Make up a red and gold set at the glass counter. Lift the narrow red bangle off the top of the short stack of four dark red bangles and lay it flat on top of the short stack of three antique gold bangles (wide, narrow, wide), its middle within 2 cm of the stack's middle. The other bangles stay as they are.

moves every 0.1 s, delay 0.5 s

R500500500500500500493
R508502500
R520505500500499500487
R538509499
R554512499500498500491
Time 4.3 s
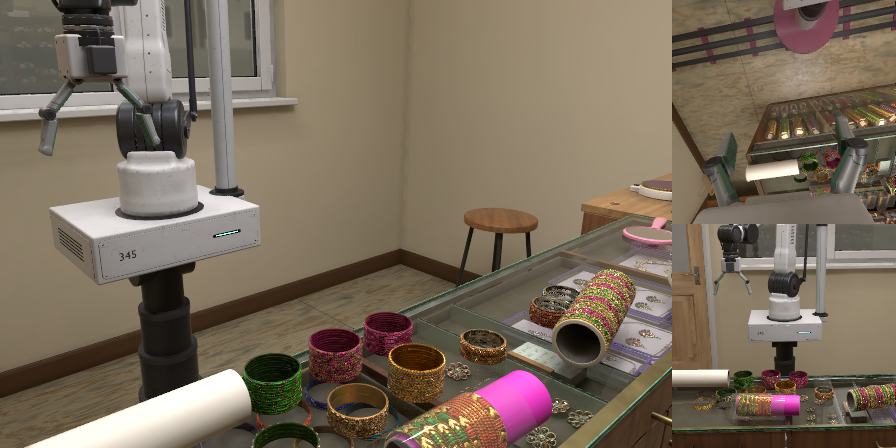C516 R421532448500600500575500566126e403426565

R566515499
R572516499500498500491
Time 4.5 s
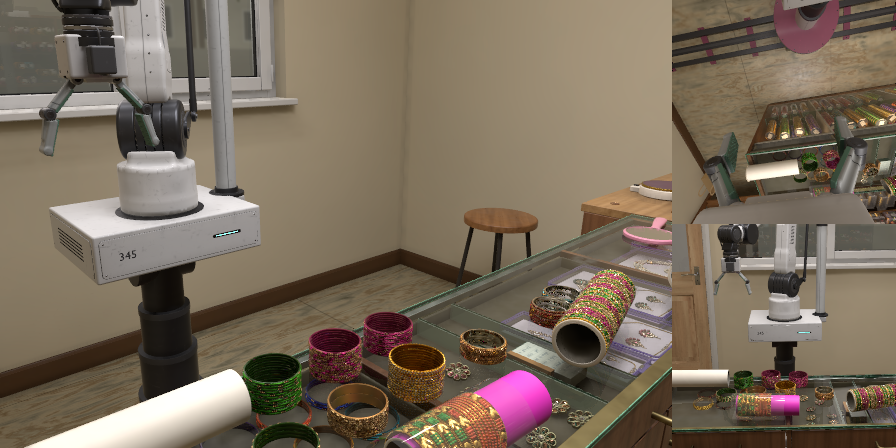C516 R422532448500600500575500566119e403426565

R574517499500498499500
R575517499500498499491
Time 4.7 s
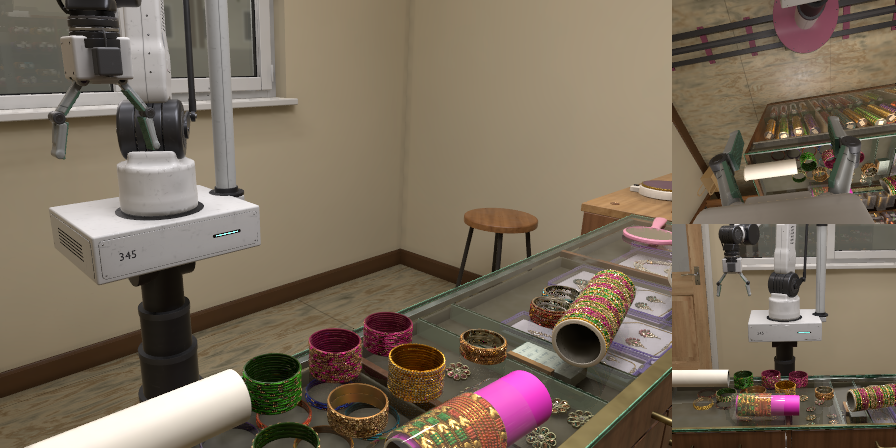C516 R426533448500600500575500566111e403426563

R575518499
R575518499500498499491
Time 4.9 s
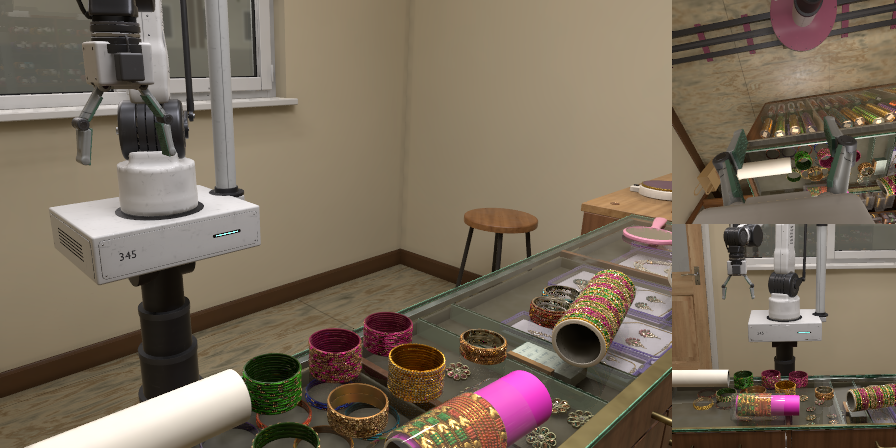C516 R435535448499600500574500567104e403425560

R575518499
R575518499500498499491
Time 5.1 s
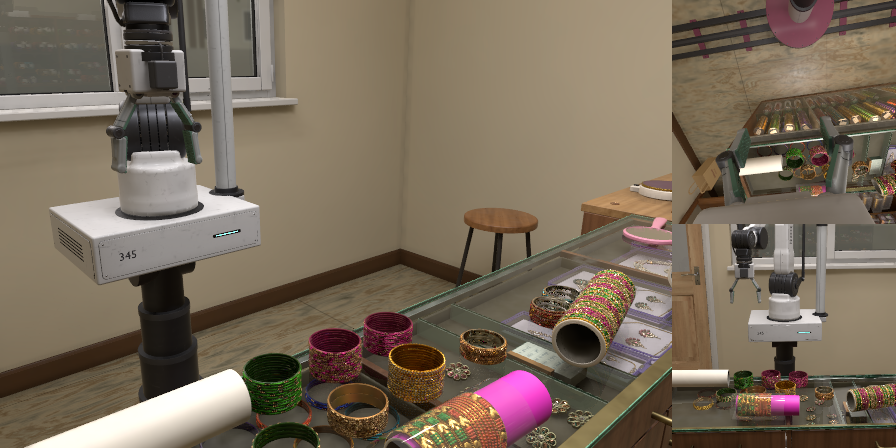C516 R447538448499600500574501568096e404425555

R575519499
R575519499500498499492
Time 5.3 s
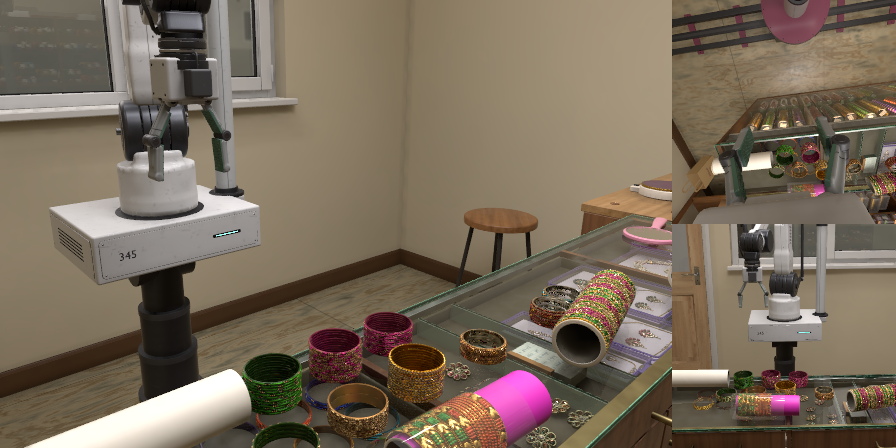C516 R458540447499600500573501568089e407425549

R575519499
R575519499500498499491
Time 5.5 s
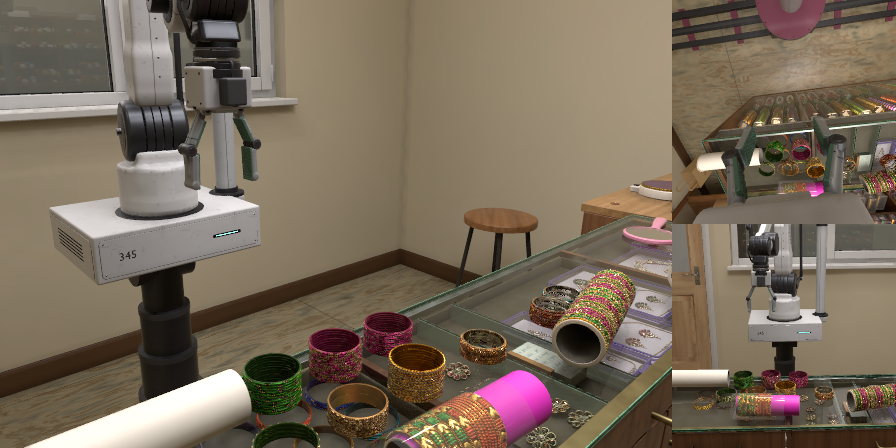C516 R470543447499600500572501569081e411426543

R575519499500498499500
R574520499500498499491
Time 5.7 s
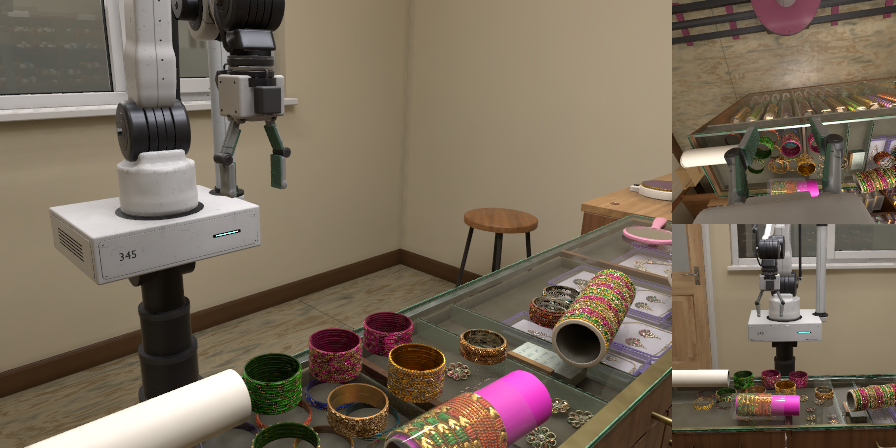C516 R481546447499600500572501570074e416427537

R574520499500498499500
R574521499500498499492
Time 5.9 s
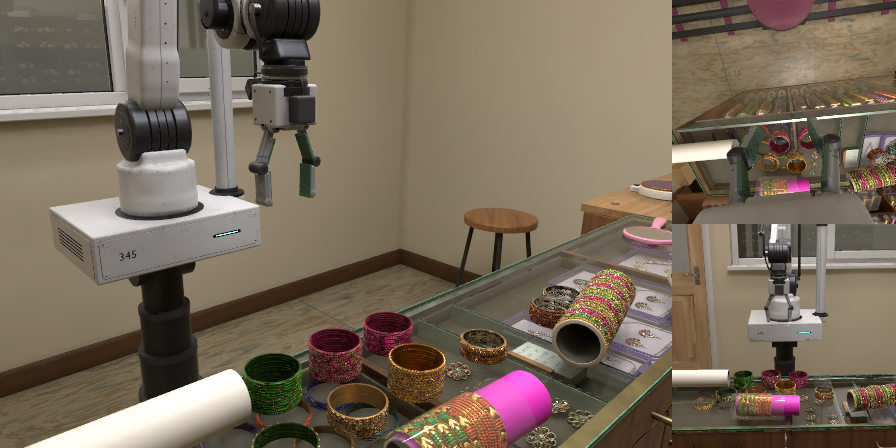C516 R492549447499600500571501570067e423429532

R574521499
R574521500500498499491
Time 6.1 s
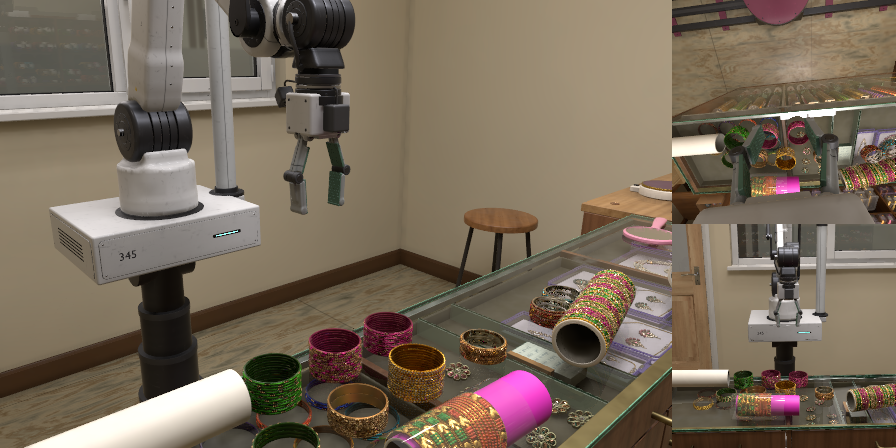C516 R504552446499600500570501571059e429431527

R574521500
R573522499500498499491
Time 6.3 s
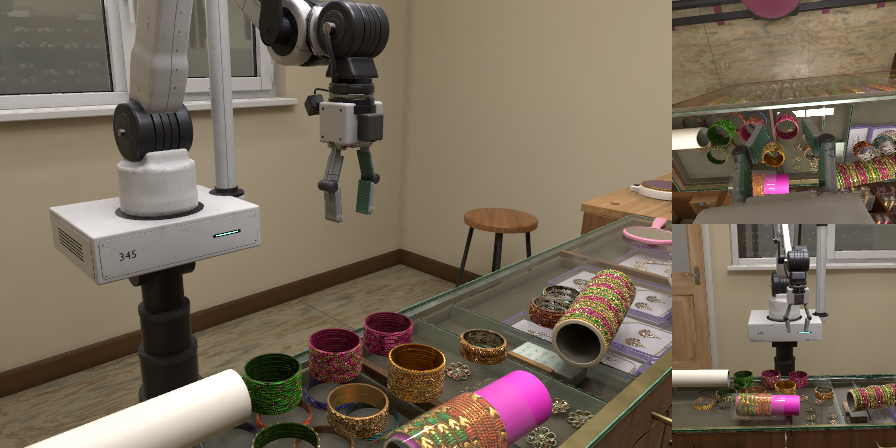C516 R515555446499600500570501572052e437434523

R573523499
R573524499500498499491
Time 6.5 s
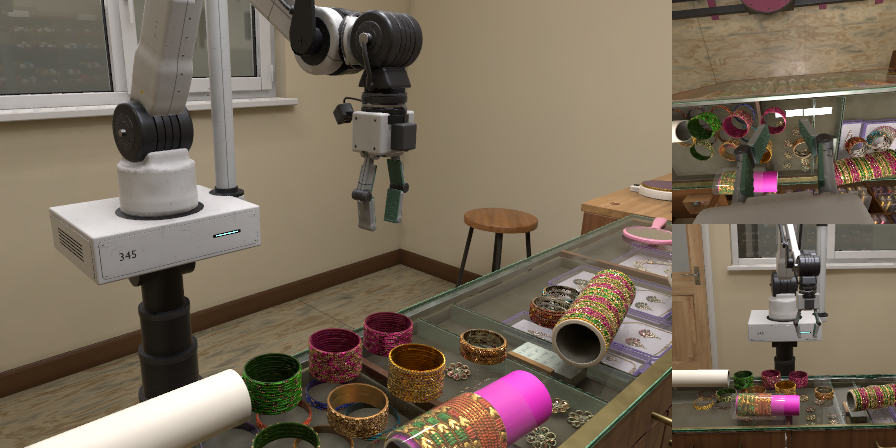C516 R527558446499600500569501572044e444438519

R572525499
R572527500500498500500
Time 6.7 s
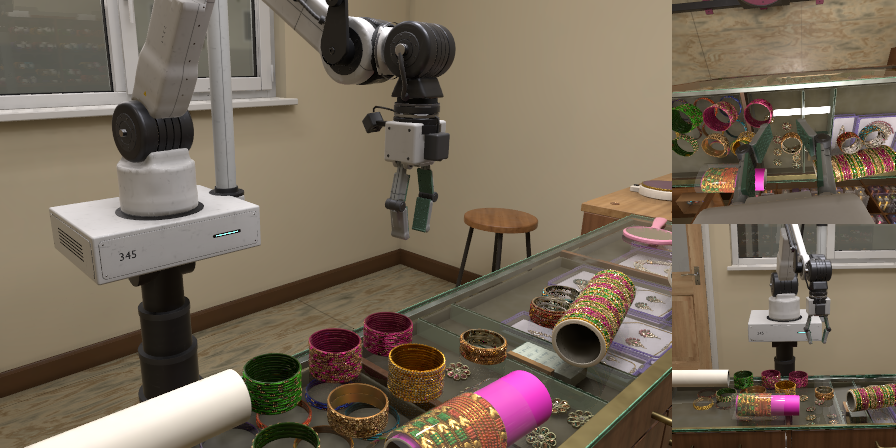C516 R538561446500600500568501573036e452443516

R567527500
R559526500500498499500
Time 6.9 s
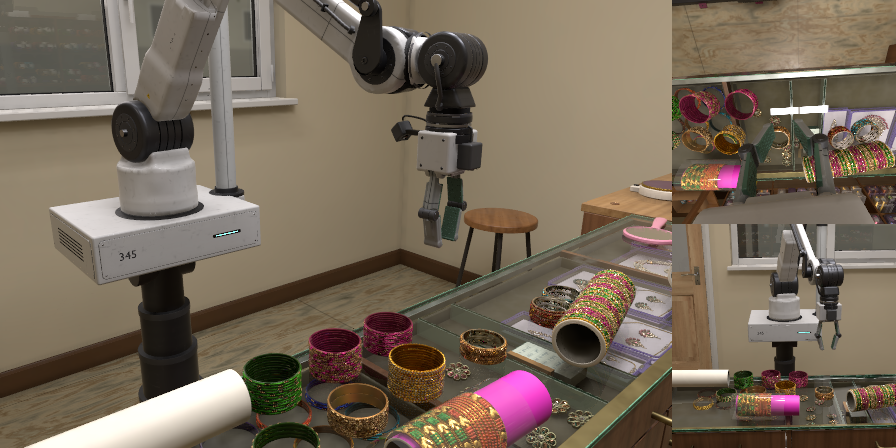C516 R549565446500600500568500574029e459448513

R547523499
R534519499
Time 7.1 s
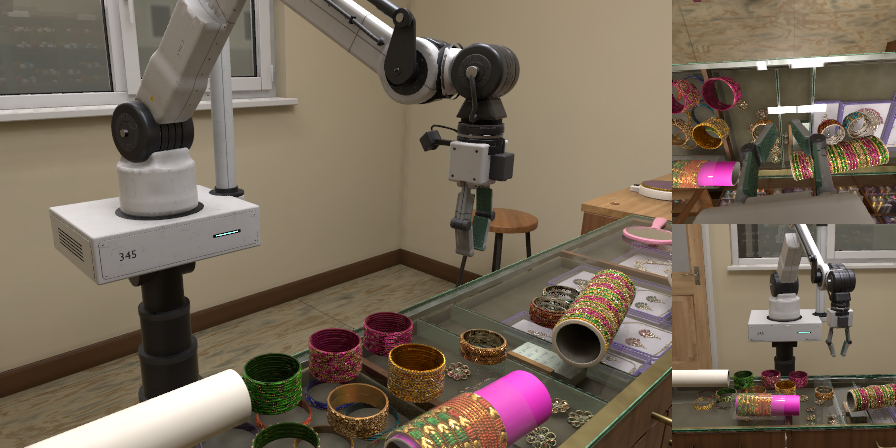C516 R561568445500600500567500574021e467455511

R522513499
R512507500
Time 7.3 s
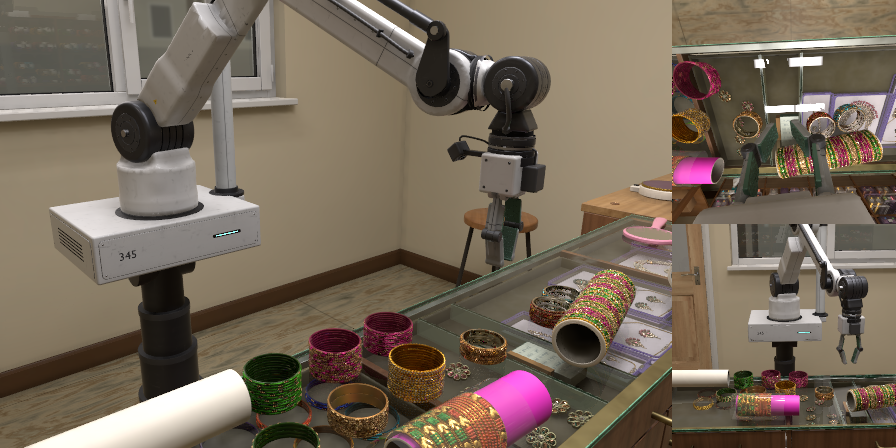C516 R572573445499600500566501575021e475462509

hold
hold
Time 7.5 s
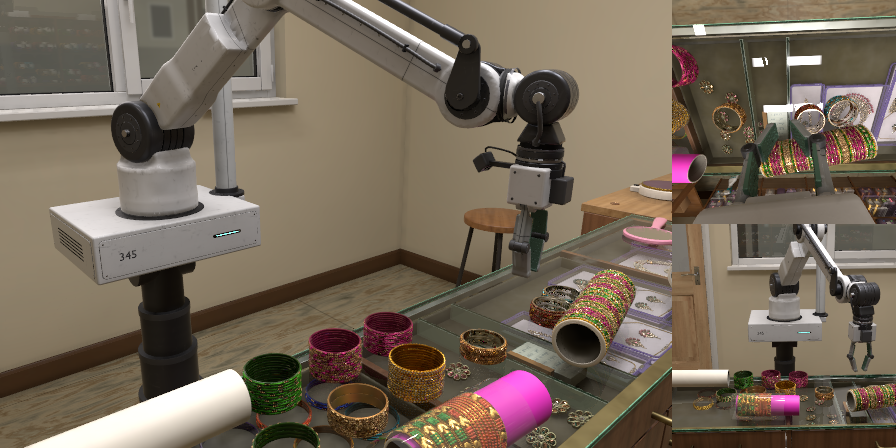C516 R580576445499600500566500575021e480469507

hold
R500501500
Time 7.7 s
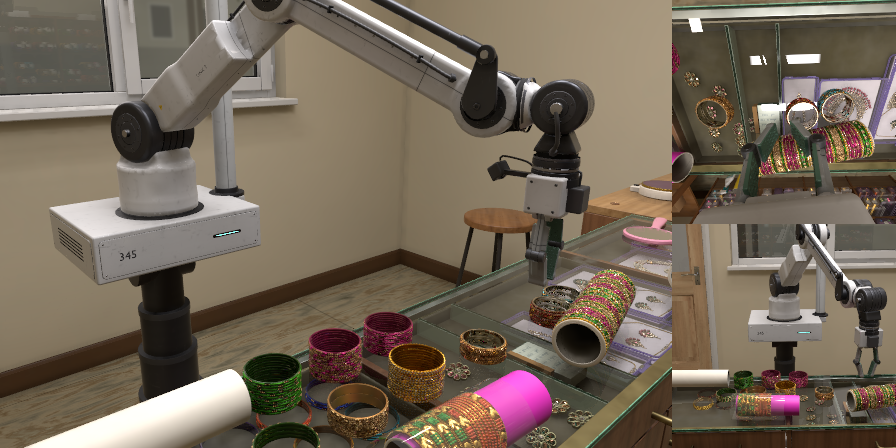C516 R584579445500600500565500576021e483473506

R500507500
R499513500
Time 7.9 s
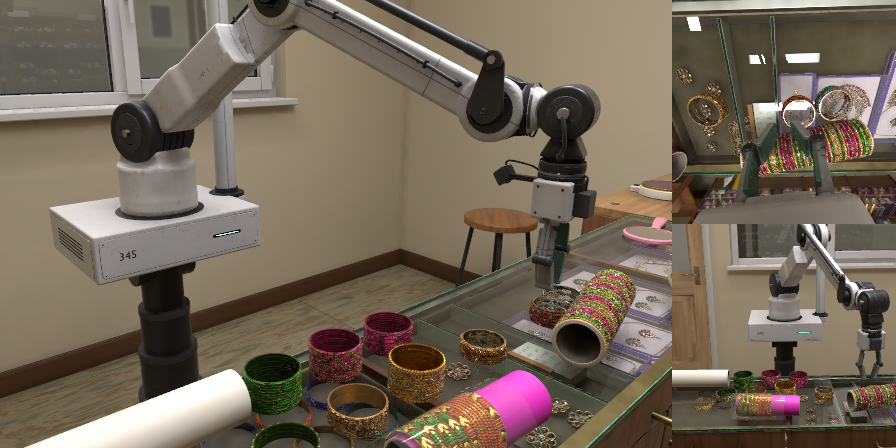C516 R585580445500600500565500576021e484474506

R499520500
R499523500
R500523500
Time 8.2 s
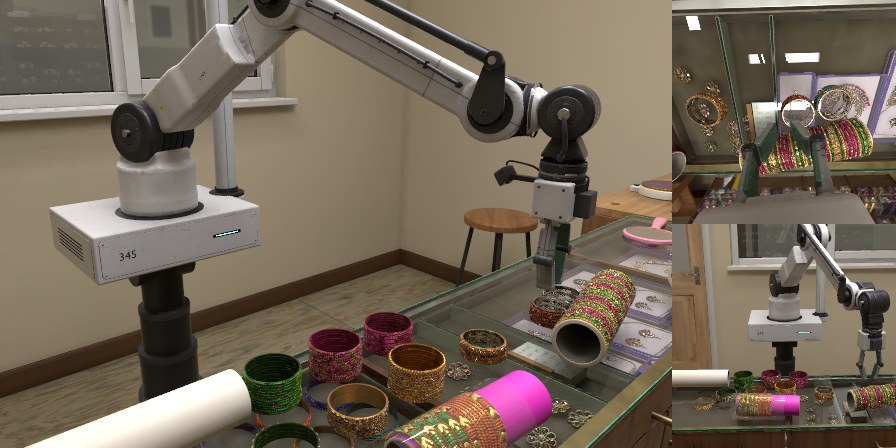C516 R586580445500600500565500576021e484474506

R500520500
R500516500
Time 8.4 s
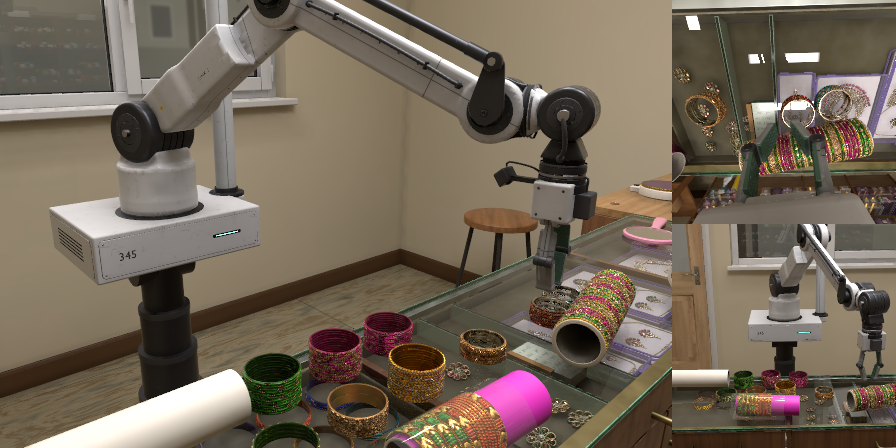C516 R586581445500600500565500576021e484474506

R500511500
hold
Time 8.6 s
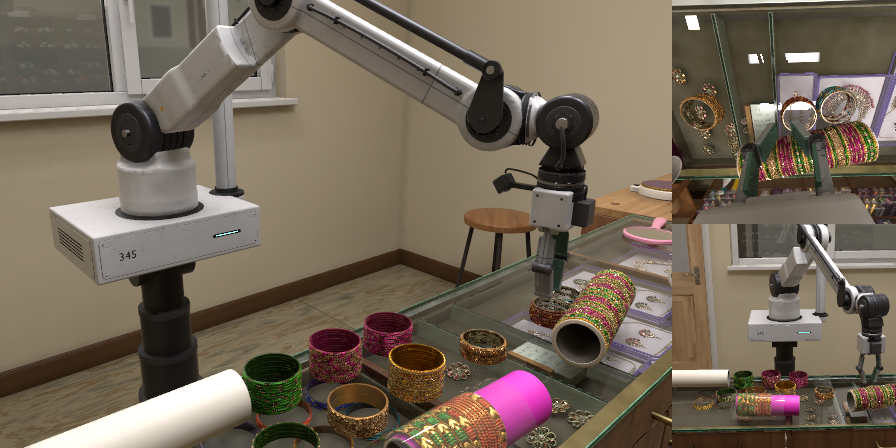C516 R585584445500600500565500576021e485476506

hold
hold
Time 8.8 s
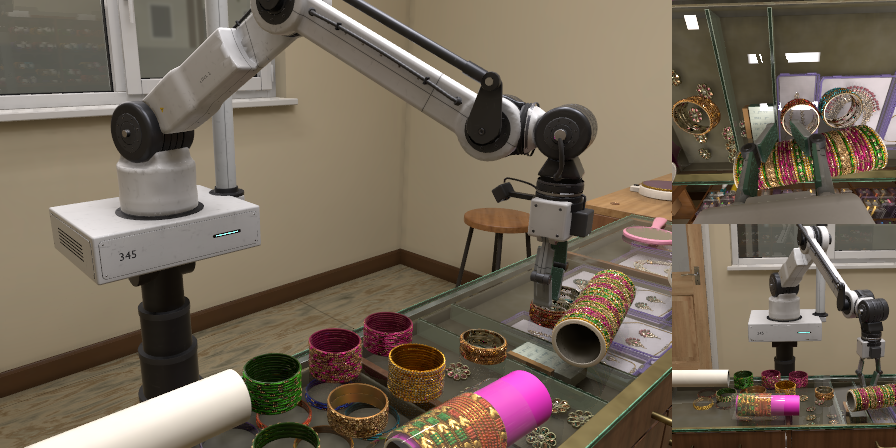C516 R585588445500600500565500576021e486477505

R500501500500500500479
hold
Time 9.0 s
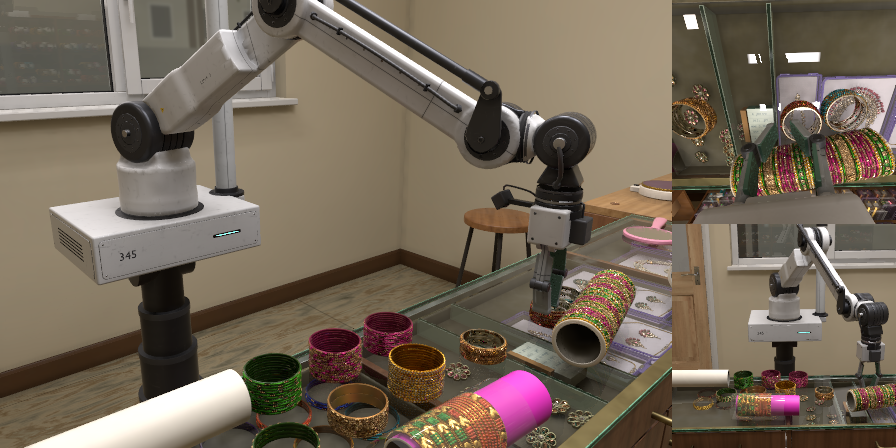C516 R585590445500600500565500576021e486478505

hold
R500500500
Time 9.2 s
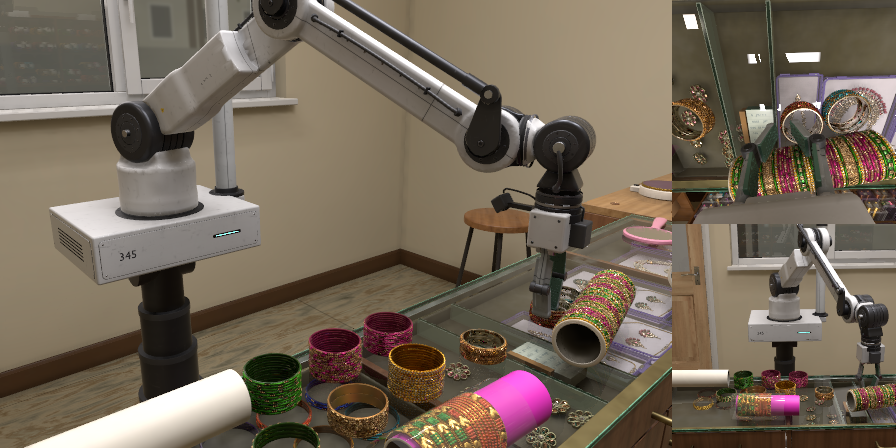C516 R585591445500600500565500576021e486478505

hold
hold
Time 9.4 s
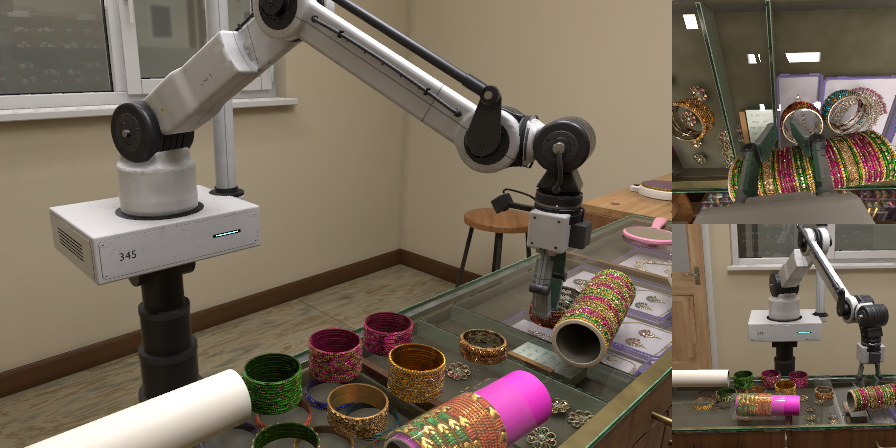C516 R585591445500600500565500576019e486478505

hold
hold
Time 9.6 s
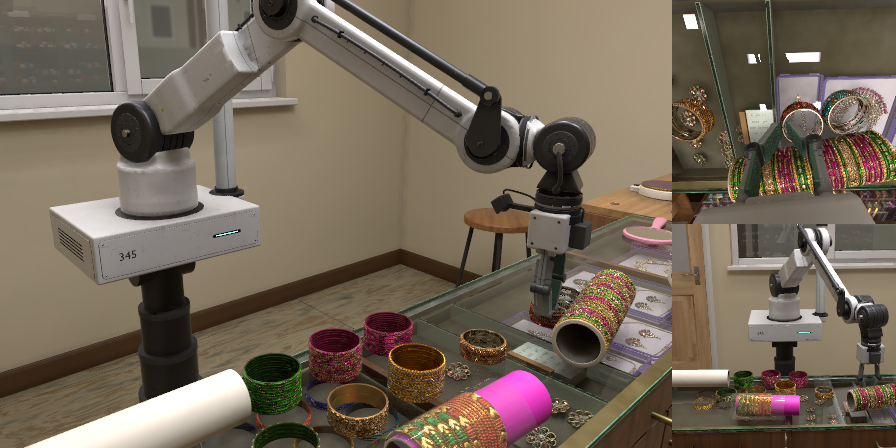C516 R585591445500600500565500576007e487479505

R500494500
R499488499
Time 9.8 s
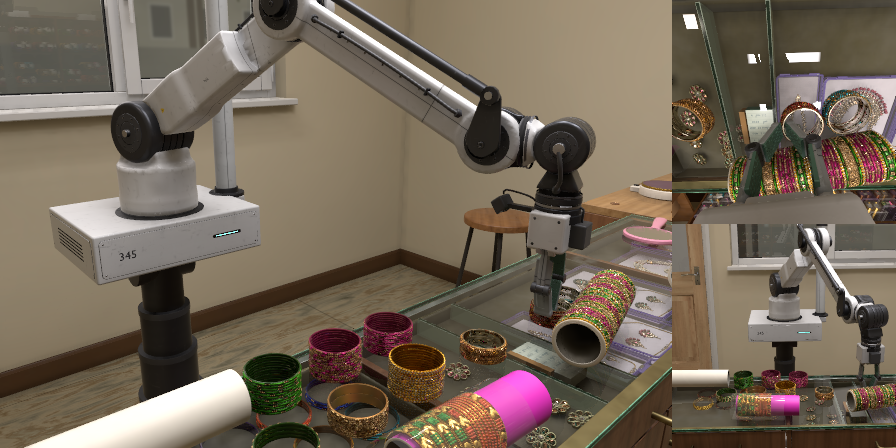C516 R585591445500600500565500576006e487479505

R495479496
R488474491
R476475481
R464481471
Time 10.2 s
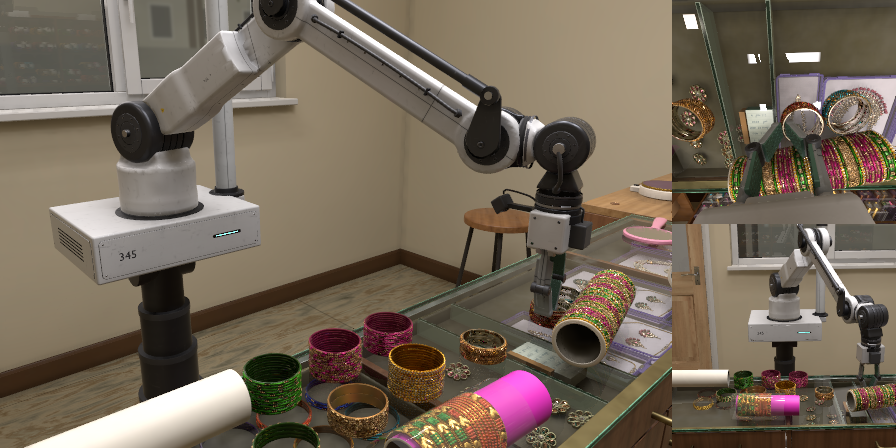C516 R585591445500600500565500576006e486478505

R454489463
R450496459
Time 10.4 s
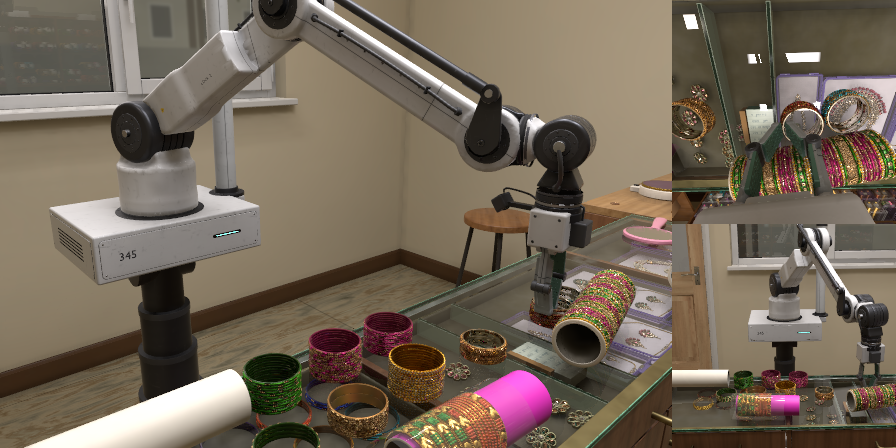C516 R585589445500600500565500576006e486477505

R448501458500500501500
R449505459
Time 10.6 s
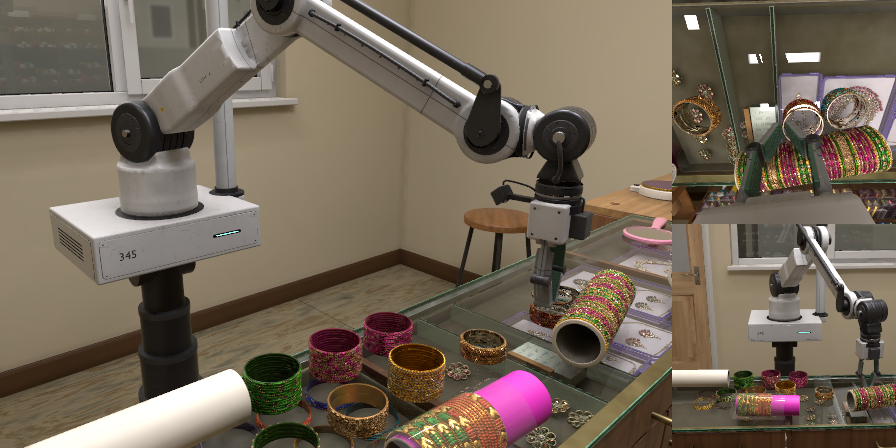C516 R584585444500600500565500576006e483474505

R453509463
R459510468
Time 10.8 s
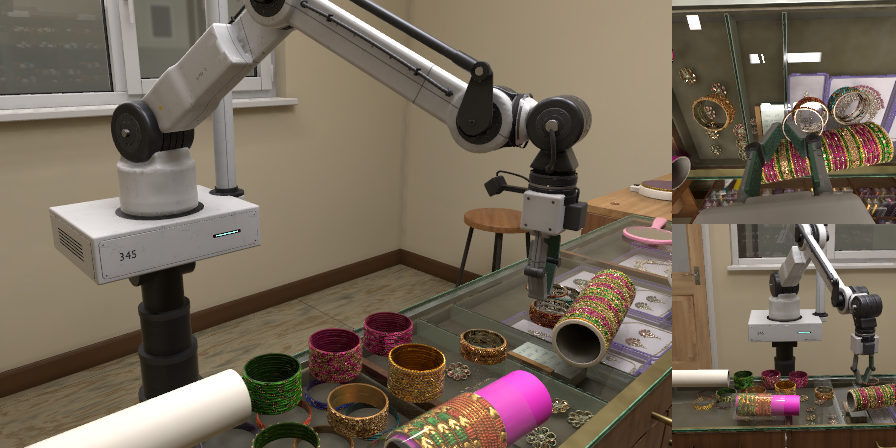C516 R578582439501600500565500576006e480471503

R469512476
R480513484
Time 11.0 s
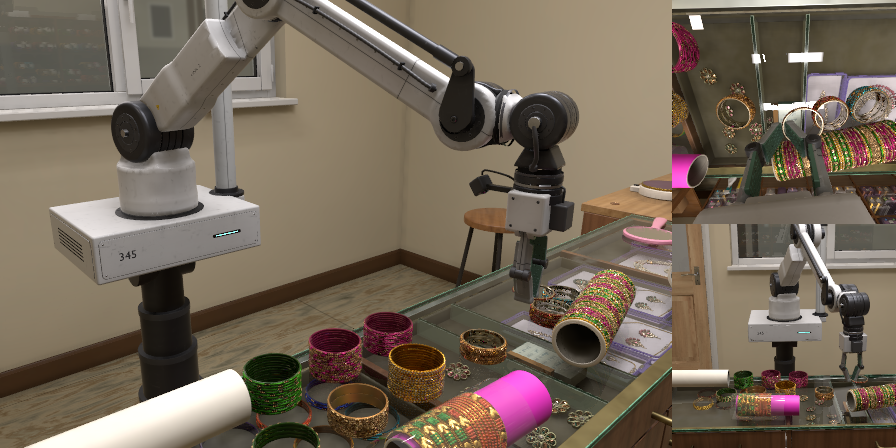C516 R570581433501600500565499576006e476469500

R489510491
hold
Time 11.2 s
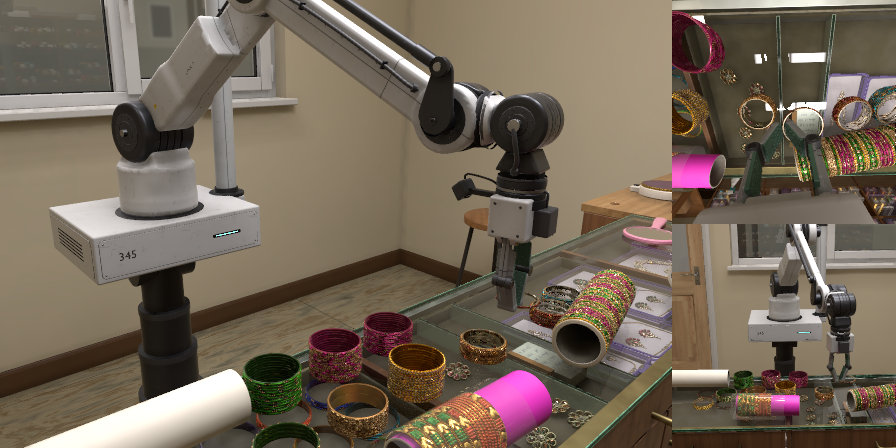C516 R562582426500600500565500576006e473468498

hold
hold
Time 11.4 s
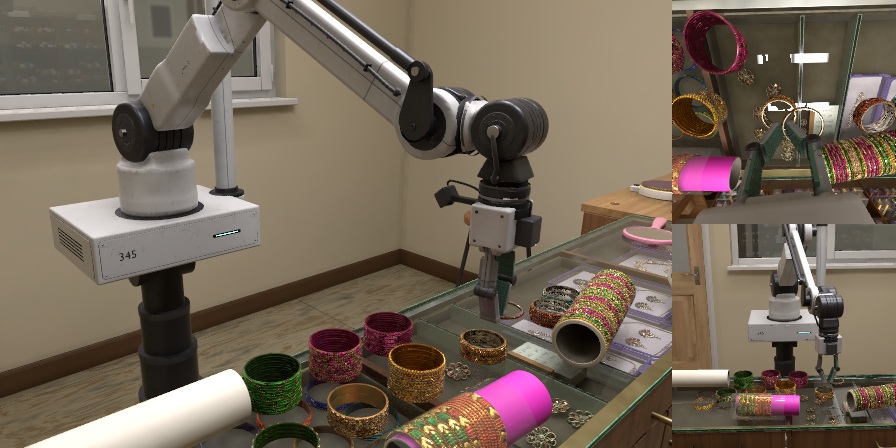C516 R556584422500600500565500576006e470468495

hold
R499505499
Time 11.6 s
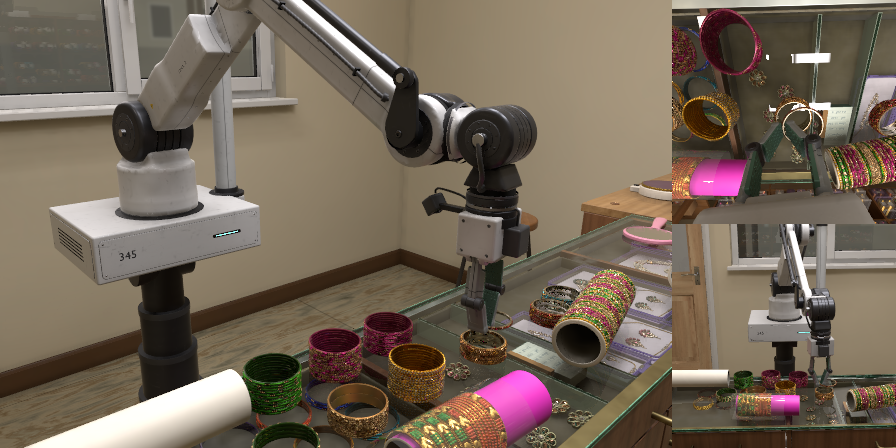C516 R553586419500600500565500576006e470468494

R498510499
R498512499
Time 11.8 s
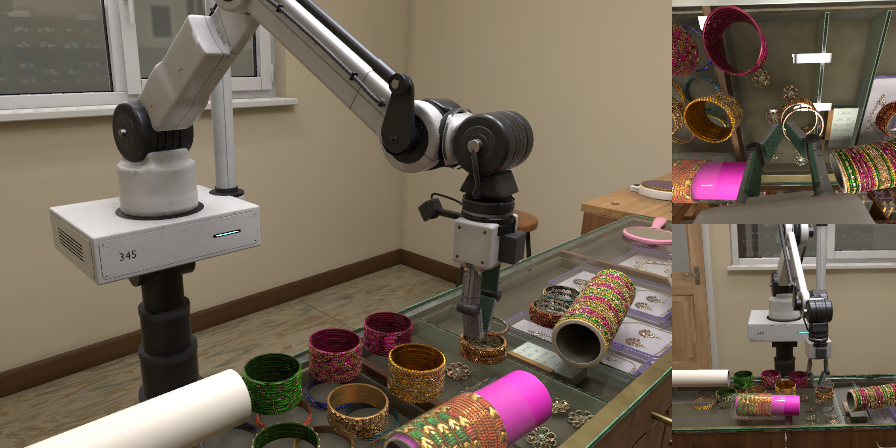C516 R552587418500600500565500576006e470468494

R499511499
hold
hold
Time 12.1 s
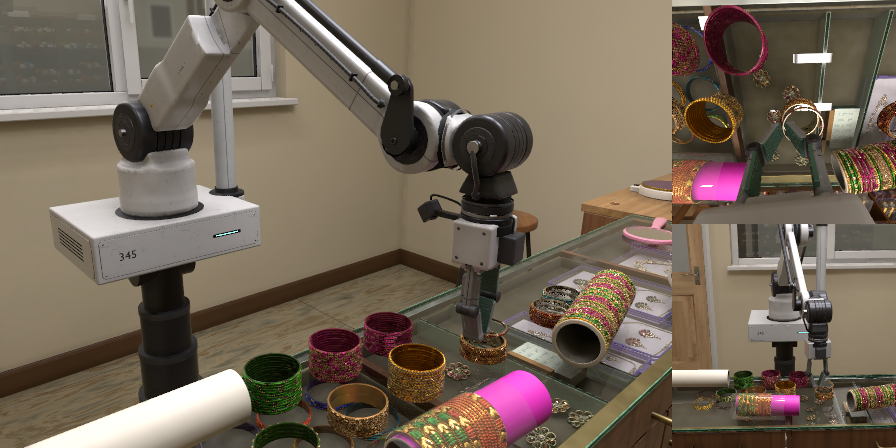C516 R552587418500600500565500576006e470469494

hold
hold
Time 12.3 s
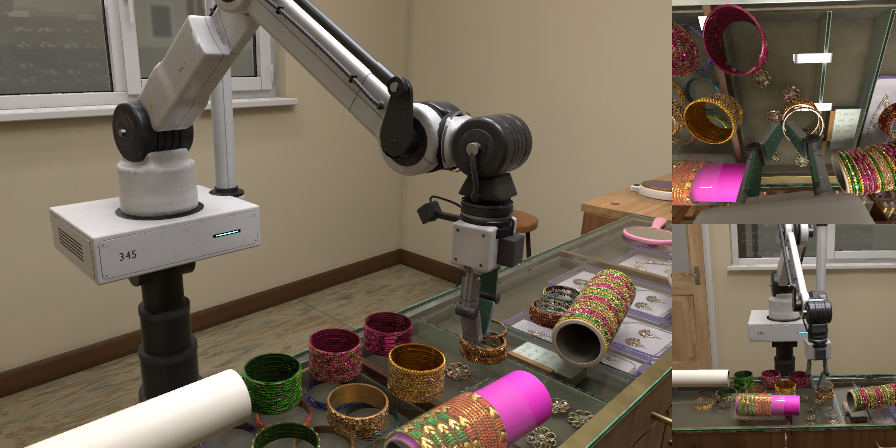C516 R552588418500600500565500576006e470469493

R500500500500500500515
hold
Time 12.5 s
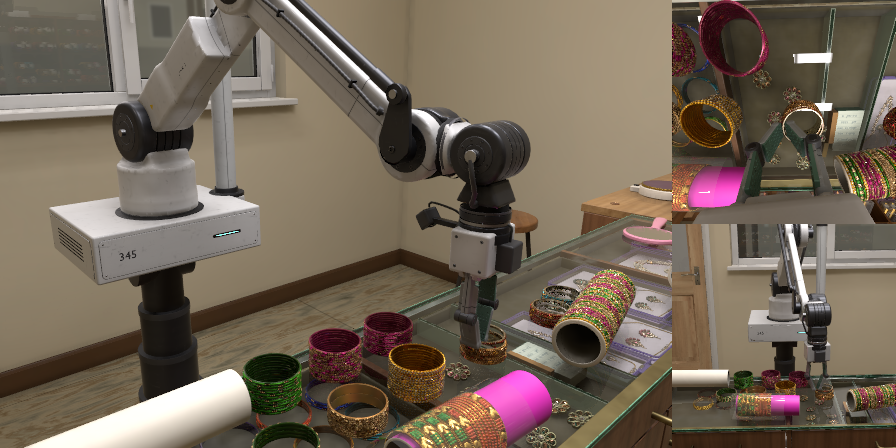C516 R551590418500600500565500576006e471470493

hold
hold
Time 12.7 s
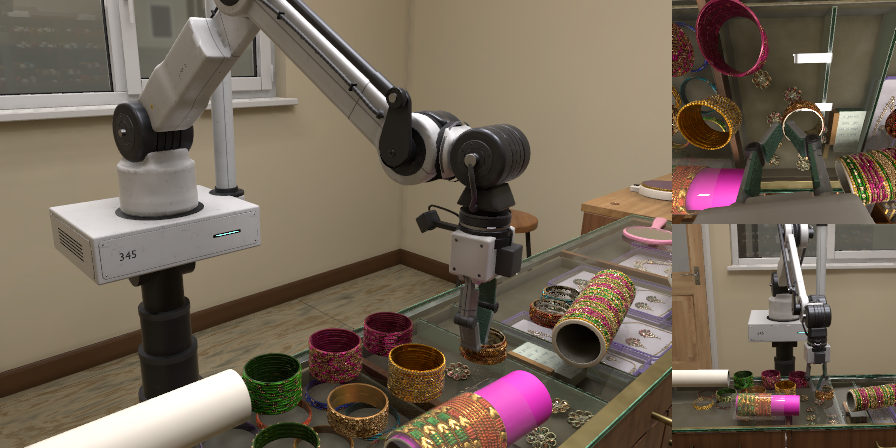C516 R551591418500600500565500576006e471470493

R500499500
R500493500
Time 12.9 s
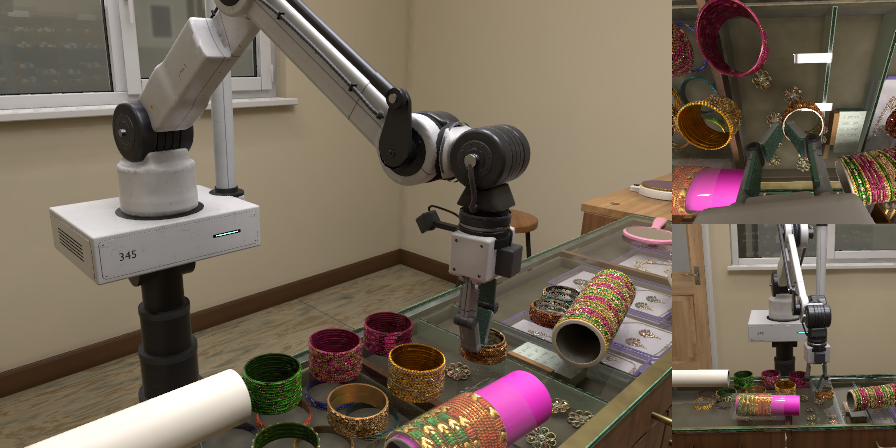C516 R552591418500600500565500576006e471470493

R500485501
R498472503
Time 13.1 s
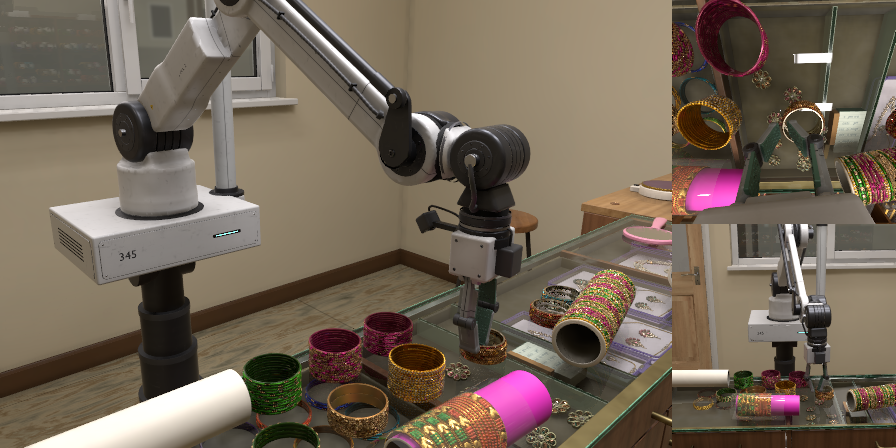C516 R551591418500600500565500576021e471470493

R495460506
R490451511
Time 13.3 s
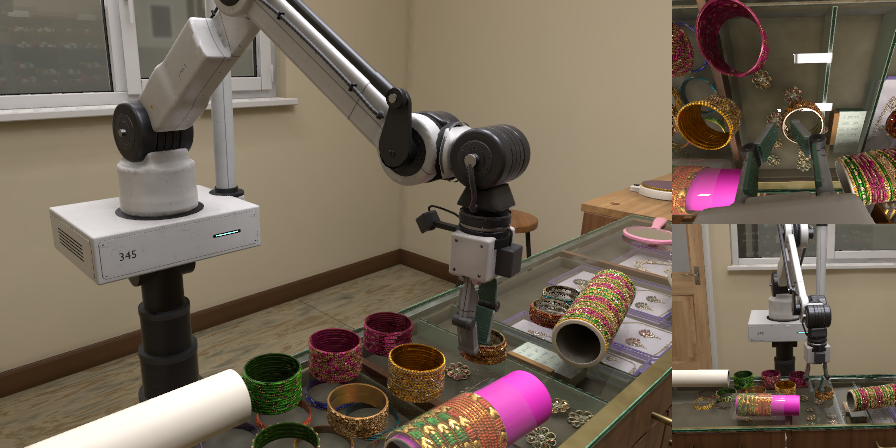C516 R551591418500600500565500576021e471470493

R486448516
R484453519
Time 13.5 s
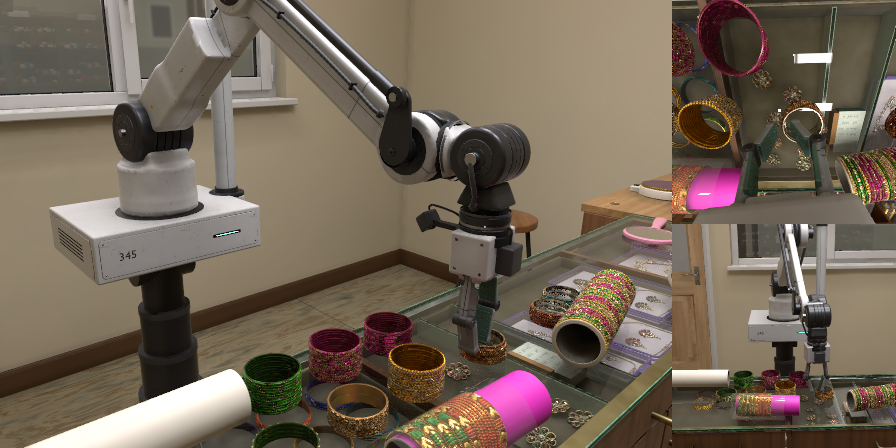C516 R551589418500600500565500576021e470469493

R484462518
R488475513
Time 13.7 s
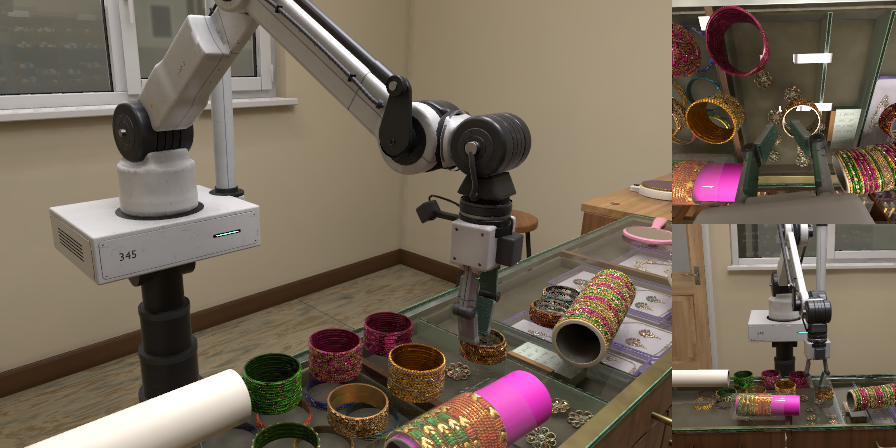C516 R551584419500600500565500576021e469467495

hold
hold
